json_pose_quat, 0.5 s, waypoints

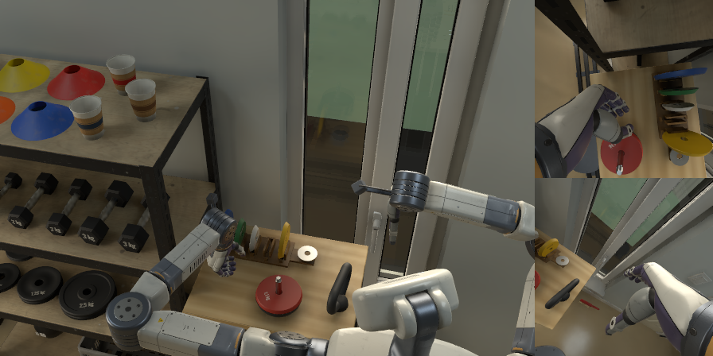R 448 50 391, 0 0 -100, 100 0 0, 96, tips 15 -12 123, 21 106 124, 4 106 125, -13 107 122, -28 104 102. L 467 459 137, 47 -48 -74, 23 -75 63, 23, tips 15 -27 124, 21 -66 125, 4 -66 126, -12 -67 121, -27 -69 109. Base. Camera -564 80 1408, 72 20 -67, 24 -97 -3
{"right": {"position": [0.448, 0.050, 0.391], "rotation": [0.001, 0.707, 0.707, 0.000], "gripper": 0.096, "thumb": [0.015, -0.012, 0.123], "index": [0.021, 0.106, 0.124], "middle": [0.004, 0.106, 0.125], "ring": [-0.013, 0.107, 0.122], "little": [-0.028, 0.104, 0.102]}, "left": {"position": [0.467, 0.459, 0.137], "rotation": [0.302, 0.913, 0.190, 0.197], "gripper": 0.023, "thumb": [0.015, -0.027, 0.124], "index": [0.021, -0.066, 0.125], "middle": [0.004, -0.066, 0.126], "ring": [-0.012, -0.067, 0.121], "little": [-0.027, -0.069, 0.109]}, "base": [0.000, 0.000, 0.000]}

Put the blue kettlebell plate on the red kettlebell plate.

{"right": {"position": [0.448, 0.050, 0.390], "rotation": [0.000, 0.707, 0.707, 0.000]}, "left": {"position": [0.609, 0.531, 0.175], "rotation": [0.067, 0.981, 0.033, 0.182], "index": [0.021, -0.065, 0.126], "ring": [-0.012, -0.068, 0.121]}}
